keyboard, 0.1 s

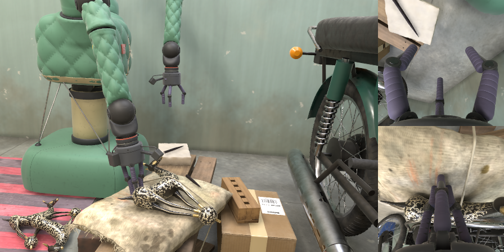R -134 455 860, 20 98 -8, -18 12 98, 20. L -62 307 1431, 6 100 -5, -79 7 61, 92. Camera 706, 1 27 96, 100 -5 0

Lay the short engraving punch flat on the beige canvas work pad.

R> d2 s9 x1
